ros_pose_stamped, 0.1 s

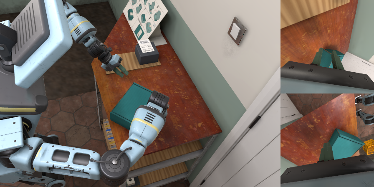R 590 -157 141, 2 21 -98, -98 20 2, 0. L 569 194 83, 62 -38 -69, 57 -39 72, 30. Base. Camera 286 -687 1120, 25 56 -79, 94 -32 8
right_pose: {position: {x: 0.5899, y: -0.1565, z: 0.1407}, orientation: {x: -0.626, y: 0.773, z: 0.074, w: 0.074}}
right_gripper: {position: 0.0000}
left_pose: {position: {x: 0.5690, y: 0.1945, z: 0.0827}, orientation: {x: 0.809, y: 0.435, z: 0.197, w: 0.342}}
left_gripper: {position: 0.0300}
base: {forward: 0.0000, left: 0.0000, turn_left: 0.000}

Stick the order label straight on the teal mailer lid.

right_pose: {position: {x: 0.5919, y: -0.1585, z: 0.1487}, orientation: {x: -0.626, y: 0.773, z: 0.074, w: 0.072}}
left_pose: {position: {x: 0.5885, y: 0.2426, z: 0.0942}, orientation: {x: 0.808, y: 0.417, z: 0.221, w: 0.353}}
base: {forward: 0.0002, left: 0.0000, turn_left: 0.000}
